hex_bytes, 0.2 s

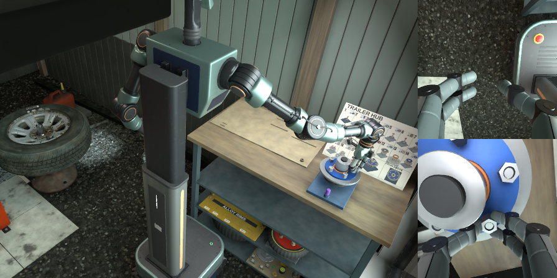R 736 1051 1162, 0 100 1, 78 0 62, 6, tips 0 -12 144, 12 13 147, -12 9 145. L -262 1369 1478, -11 99 6, 73 12 -67, 30, tips 0 24 145, 12 -23 147, -12 -23 147. Base. Camera 2028, 4 62 79, 100 -6 0

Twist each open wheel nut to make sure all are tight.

7FE80279B800800800FFF8006FB8B48008E888D8008C0873800800800800800800C3B800800800800800800800800800800800800
